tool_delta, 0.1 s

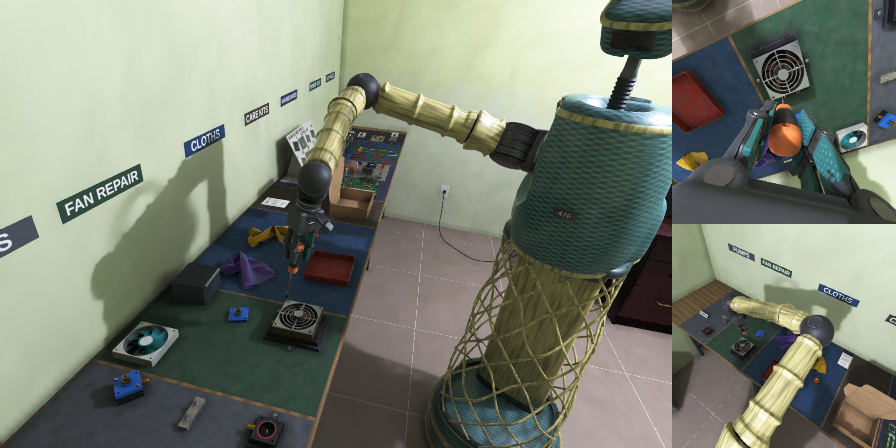R -75 589 897, -19 98 4, -77 -12 -62, 31. Base. Camera 858, 3 48 88, 100 -6 0

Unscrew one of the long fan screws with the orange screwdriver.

R476498502507507530469
